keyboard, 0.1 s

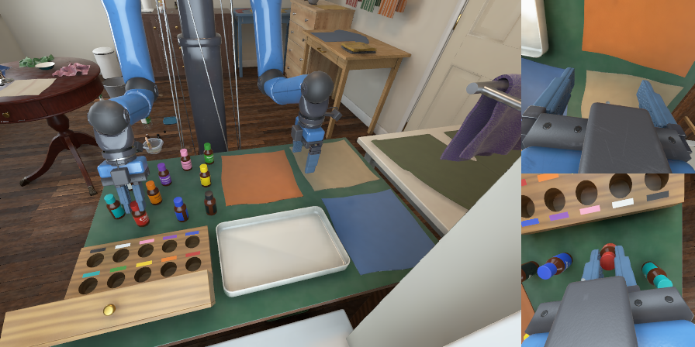R -306 480 398, 8 94 -33, -97 0 -24, 21. L 146 456 580, 0 100 0, -25 0 97, 94. Base. Camera 569, 2 67 74, 100 -3 0

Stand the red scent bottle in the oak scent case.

R> d3 r15 s3 x21
